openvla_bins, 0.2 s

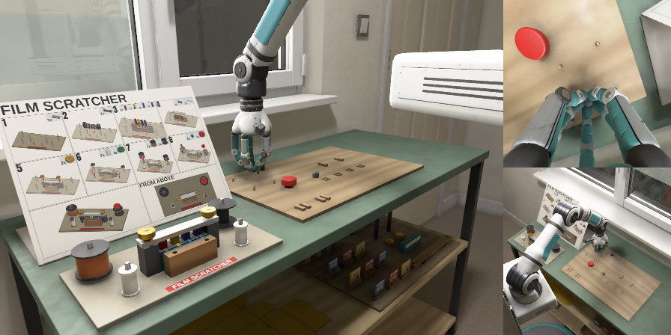R 4 -6 1019, 2 96 29, -74 -18 65, 13, tips 0 -13 147, 13 -4 147, 9 12 146, -9 12 147, -13 -4 147. Base. Camera 1103, -2 -96 -29

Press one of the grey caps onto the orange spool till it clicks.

128 120 124 128 127 128 1 128 128 128 128 128 128 128 128 128 128 128 128 128 128 128 128 128 128
